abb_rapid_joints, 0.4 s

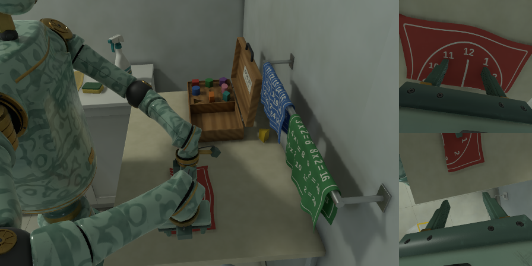R joints 90 69 -101 108 122 -76 -34, 420 -295 150, 1 34 -94, 100 -1 0, 69. L joints 55 -4 -70 70 84 -115 101, 437 -57 33, -1 0 -100, -2 -100 1, 70. Torso joints 400. Base. Camera 437 -788 805, 4 80 -60, 100 -8 -4
T_ROB_R: MoveAbsJ [90.3,68.9,-100.7,107.9,122.0,-75.8,-33.8], vmax, fine, tool0;
T_ROB_R: g_MoveTo 69.2;
T_ROB_L: MoveAbsJ [55.2,-3.5,-69.8,69.6,84.2,-114.8,100.9], vmax, fine, tool0;
T_ROB_L: g_MoveTo 69.5;
Set_torso [400.2];
Set_base [0.0,0.0,0.0];

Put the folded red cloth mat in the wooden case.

T_ROB_L: MoveAbsJ [54.2,-4.0,-70.1,67.2,81.6,-111.6,98.1], vmax, fine, tool0;
